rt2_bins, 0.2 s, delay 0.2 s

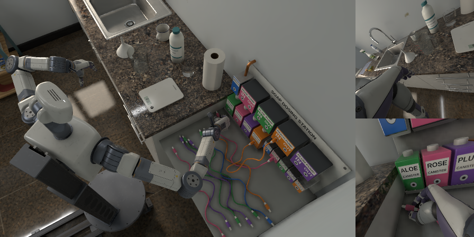R 632 -486 13, 56 49 -66, 66 -75 0, 5, tips 16 32 125, 15 61 126, 6 43 74, -10 40 66, -21 40 59. L 400 199 272, 0 0 -100, -100 0 0, 96, tips 15 12 123, 21 -106 124, 4 -106 125, -13 -107 122, -28 -104 102. Base. Camera -152 -688 1375, 42 26 -87, 47 -88 -4

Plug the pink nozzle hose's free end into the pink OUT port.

0 127 128 147 133 131 124 255 130 141 123 130 115 123 128 128 125 128 128 126 128 128 126 128 128 128 128 128 128 0 128 128 128 128 128 128 128 128 128 128 128 128 128 128 128 128 128 128
